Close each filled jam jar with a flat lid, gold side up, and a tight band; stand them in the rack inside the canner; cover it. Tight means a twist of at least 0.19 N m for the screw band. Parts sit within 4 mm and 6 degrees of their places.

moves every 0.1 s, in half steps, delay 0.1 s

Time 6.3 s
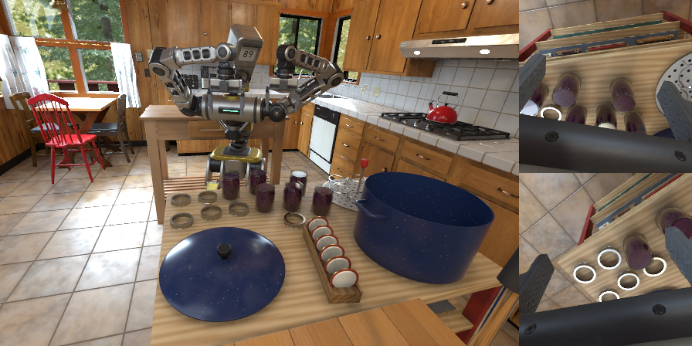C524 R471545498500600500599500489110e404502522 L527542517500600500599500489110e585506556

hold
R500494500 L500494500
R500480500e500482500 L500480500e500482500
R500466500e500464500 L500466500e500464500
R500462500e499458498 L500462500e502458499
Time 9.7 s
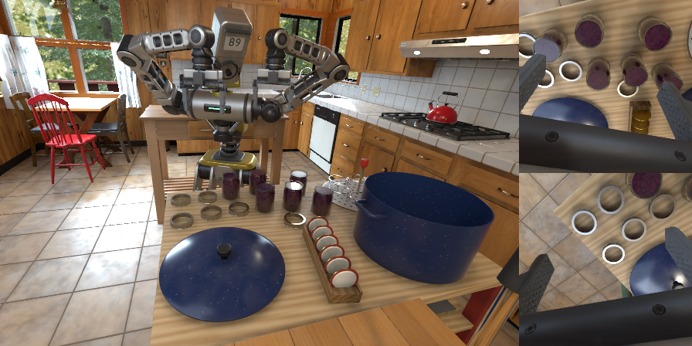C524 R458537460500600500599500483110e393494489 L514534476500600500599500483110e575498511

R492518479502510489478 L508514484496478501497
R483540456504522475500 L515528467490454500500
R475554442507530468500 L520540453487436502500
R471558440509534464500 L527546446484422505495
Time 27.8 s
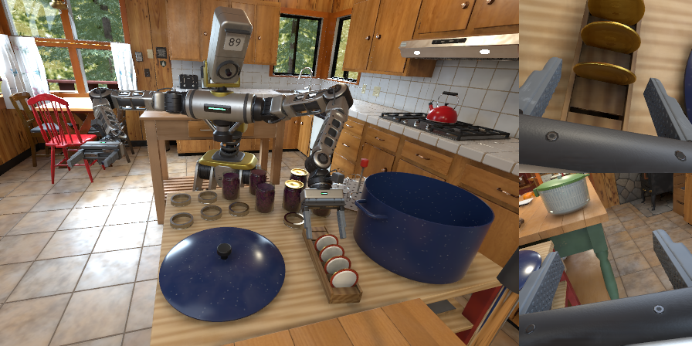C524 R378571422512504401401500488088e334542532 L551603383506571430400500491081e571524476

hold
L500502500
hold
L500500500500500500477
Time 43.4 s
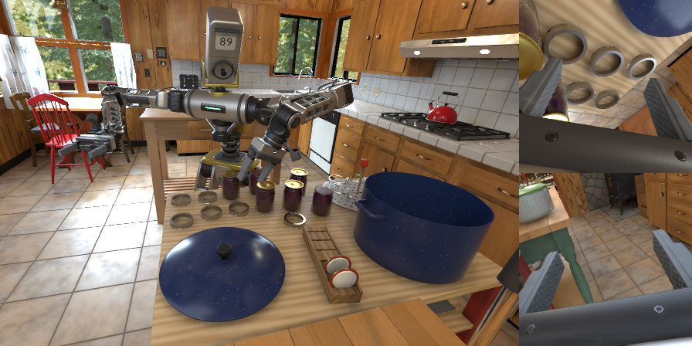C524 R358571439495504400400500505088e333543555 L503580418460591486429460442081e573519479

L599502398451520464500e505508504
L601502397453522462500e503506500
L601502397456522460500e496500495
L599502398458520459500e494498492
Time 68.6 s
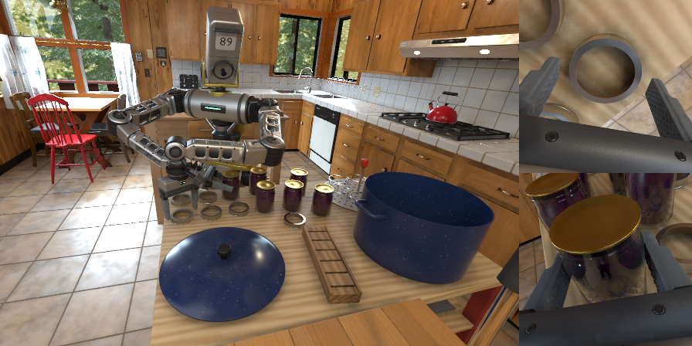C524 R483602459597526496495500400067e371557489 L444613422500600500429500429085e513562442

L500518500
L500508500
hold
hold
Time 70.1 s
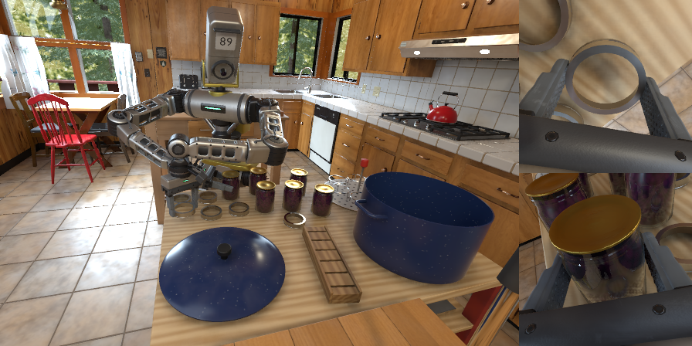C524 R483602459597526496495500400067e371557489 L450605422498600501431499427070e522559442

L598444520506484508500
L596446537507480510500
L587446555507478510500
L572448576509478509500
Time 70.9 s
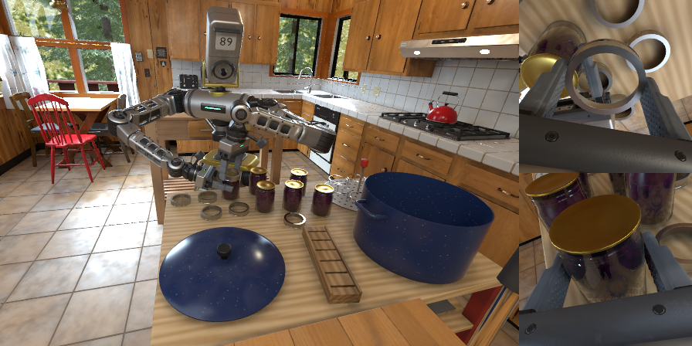C524 R483602459597526496495500400067e371557489 L482584448483598506456498410069e560552458

L508516551505492504500
L502516523504496502500
hold
hold
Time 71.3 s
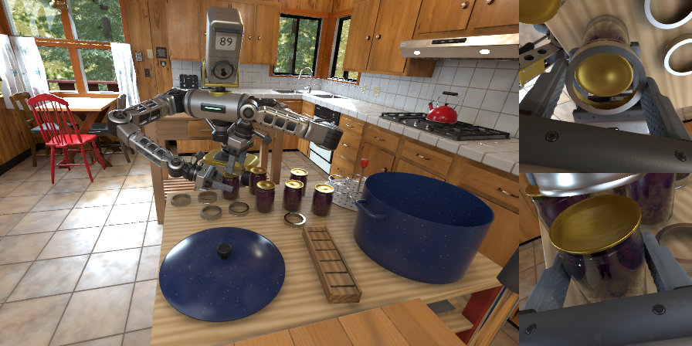C524 R483602459597526496495500400067e371557489 L484586458481598508460500408069e563552461

hold
L490512503
L484522505e489504491
L484520505
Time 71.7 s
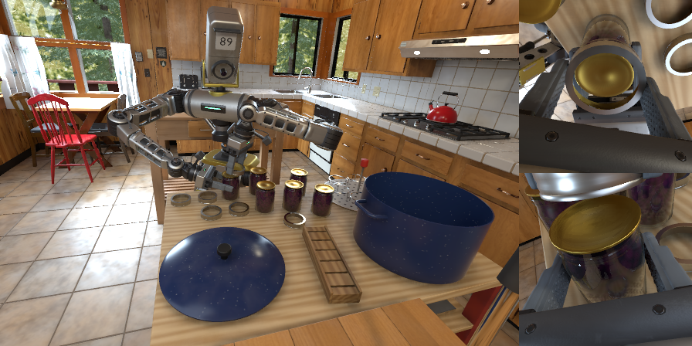C524 R483602459597526496495500400067e371557489 L482588458481598509460500408069e562553460

L488512504
L488508504499500498500
L490504503496500495500
L494502502496500491500
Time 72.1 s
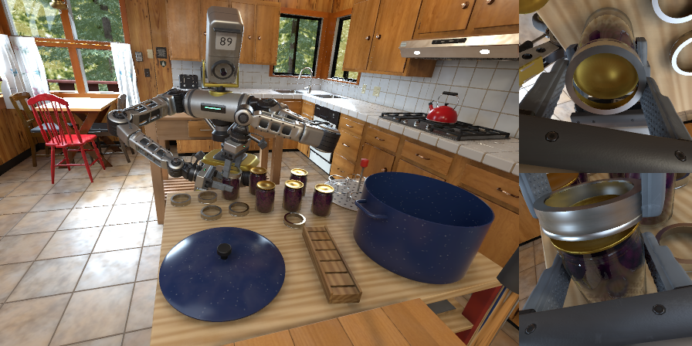C524 R483602459597526496495500400067e371557489 L480590459482598508460500408069e559554458

L498504501494500485500
L499508498490500480500
L500510500491500477500
L502512499494500485500
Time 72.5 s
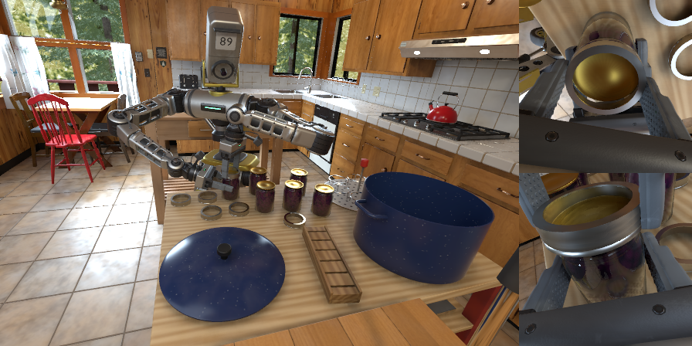C524 R483602459597526495495500400067e371557489 L479592459494600502460499408069e551554452

L503514498497508492500
L502510499499546498500
L502508499499588498500
L502508499499606498500
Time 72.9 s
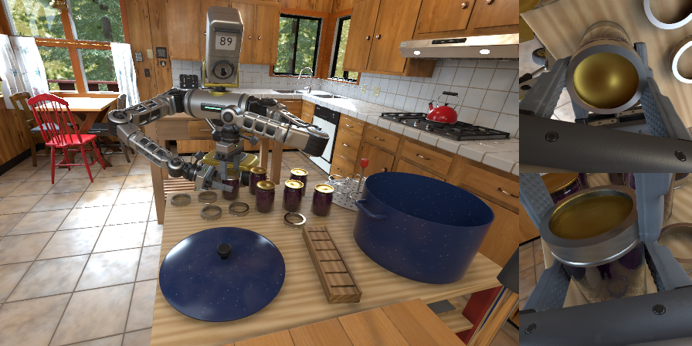C524 R483602459597526495495500400067e371557489 L479593459500600500432500427070e549555451

L502508499500610500500
L502508499500612500500
L502508499500612500500
L500506500500612500500e503496500
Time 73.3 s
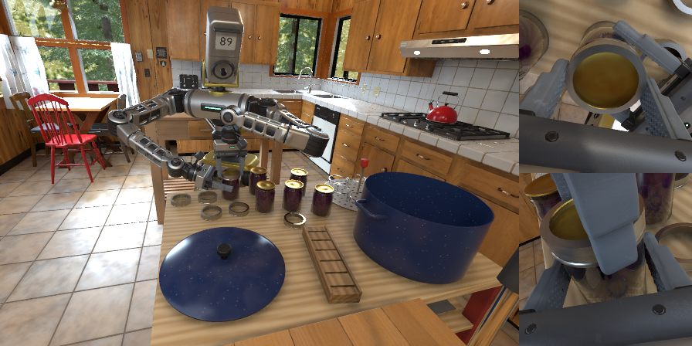C524 R483602459597526495495500400067e371557489 L480593459500600500401500490069e549555451

L500506500500612500500
R500502500500498500500 L500506500500612500500
R500502500500496500500 L499506498500610500500
R501502502500492500500e510482490 L499506498500610500500
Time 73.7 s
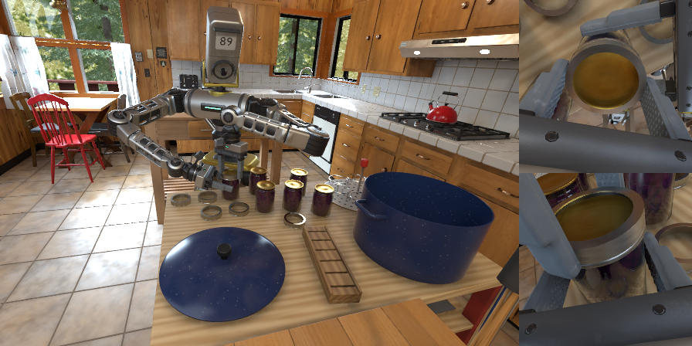C524 R483602459597525496496500400067e371557489 L480593459500600500425500567069e549555451

R501502502501488502500e515476487 L499506498500612500500
R501502502501484502500 L499504498498612501500
R501502502500480500500 L499504498498612501500
R501502502500478500500 L500504500500612500500
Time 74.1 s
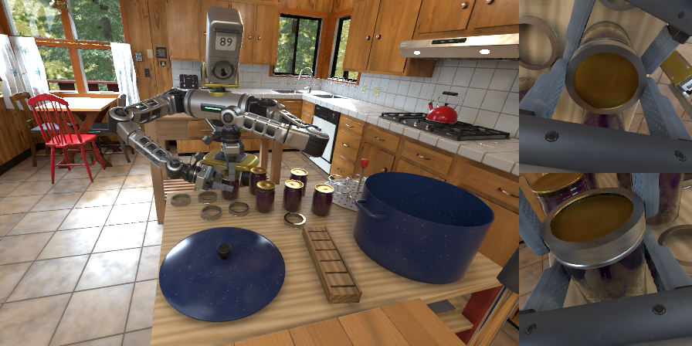C524 R483602459597526505505500400067e374553487 L480593459500600500499500600069e549555451

R501502502500476500500 L500504500500612500500e503496500
R501502502500476500500 L499504498500610500500
R501502502500474500500 L500502500500610500500
R500502503498474501500 L500502500501610502500
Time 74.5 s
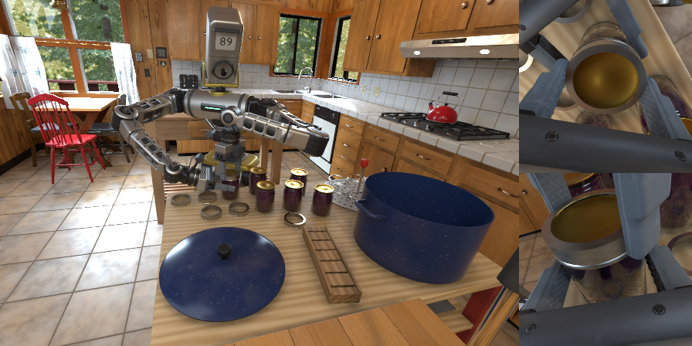C524 R483602460594525522523500403067e381551483 L480593459500600500573500568069e549555451

R498502501498476501500 L500502500501610502500
R498502501498478501500 L498502501500610500500
R498502501500480500500 L498502501500610500500
R498502501501484502500 L498502501501610502500
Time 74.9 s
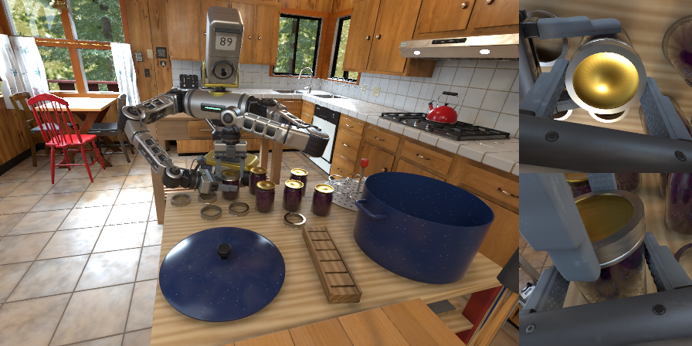C524 R483602461589525538540500408067e388552481 L480594459500600499600500491069e549555451

R497502500498488501500 L498502501501610502500e501496502
R497502500498490501500 L501502502500610500500
L501502502502610499500
L501502502502610499500
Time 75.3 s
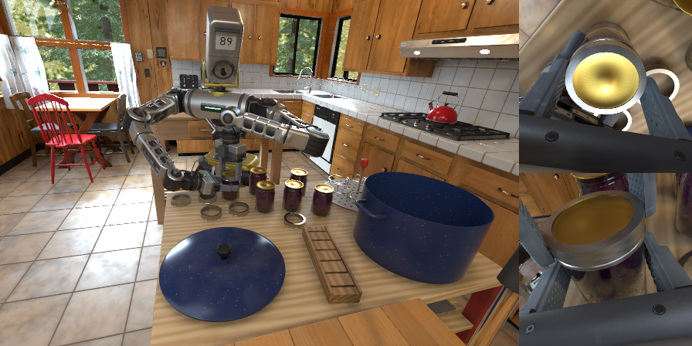C524 R483602461585526546547500412067e392552480 L479594459500600499561500421069e549555451

R498502501500498500500 L501502502502602499500
L501502502500566500500
hold
R498502501
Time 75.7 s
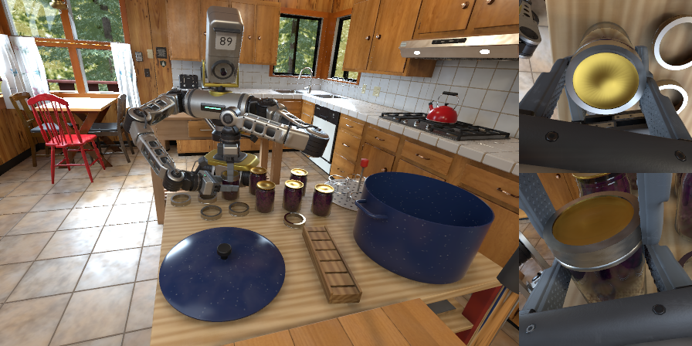C524 R483602461586525545546500411067e391552480 L480594459500600499509499400070e550555451

hold
R498502501498494501521
hold
hold
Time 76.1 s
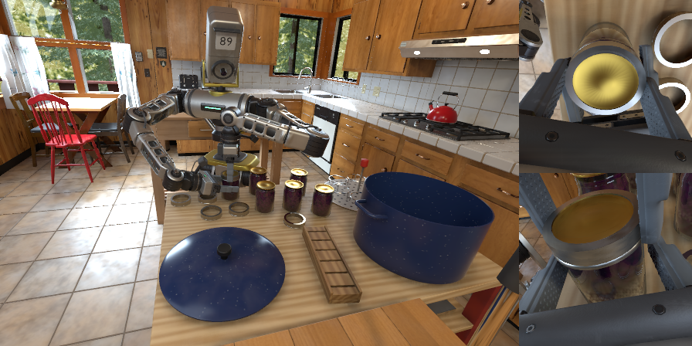C524 R482602460585526545547500412088e392552480 L479594459500600500506500400070e550555451

hold
hold
L500500500502500499500
hold
hold
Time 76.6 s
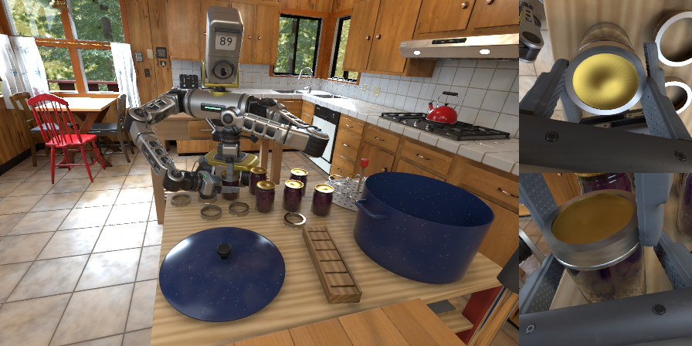C524 R482602461585526547548500413088e392552480 L479594459500600500506500400070e549555451

hold
hold
R501498504
hold
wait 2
